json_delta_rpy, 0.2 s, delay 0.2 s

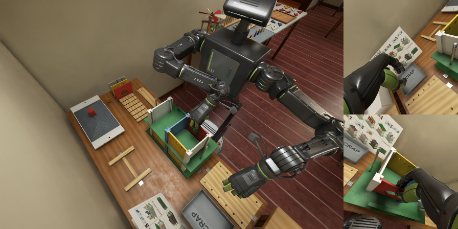R 364 103 263, 1 -1 -100, 99 -16 1, 6, tips 15 35 125, 24 54 126, 6 57 125, -10 43 56, -22 42 51. L 493 372 308, 0 -1 -100, -95 32 -1, 21, tips 15 -29 124, 24 -64 126, 7 -65 125, -10 -41 66, -22 -39 60. Base. Camera 760 285 939, -42 -39 -82, -72 70 4

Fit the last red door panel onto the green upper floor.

{"right": {"position": {"x": 4.9, "y": -7.3, "z": 15.5}, "rotation": {"roll": -0.2, "pitch": -0.1, "yaw": 1.5}, "grip": 0.18, "thumb": {"thumb_x": 0.0, "thumb_y": 1.5, "thumb_z": 0.0}, "ring": {"ring_x": 0.1, "ring_y": -1.1, "ring_z": 3.8}, "little": {"little_x": 0.9, "little_y": -1.5, "little_z": 3.9}}}
